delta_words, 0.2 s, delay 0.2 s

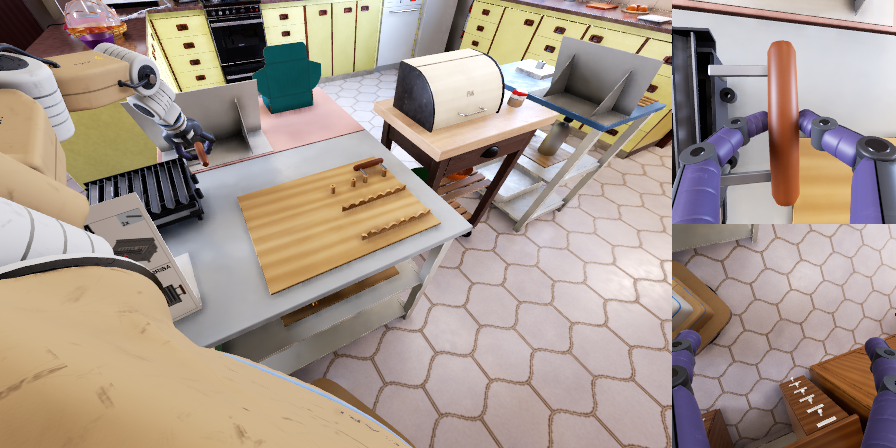R 440 177 -101, 14 90 41, 97 -21 12, 126, tips 0 -74 146, 0 74 147. L -400 439 662, -7 88 46, 85 -19 49, 16, tips 0 17 144, 0 -16 145. Base. Head 34 49. Camera 611, 0 75 66, 100 0 0

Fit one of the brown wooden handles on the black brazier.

R right 0t500500500 L right 2 down 39 near 10 tipnear 1 close 15t500476488i500537478
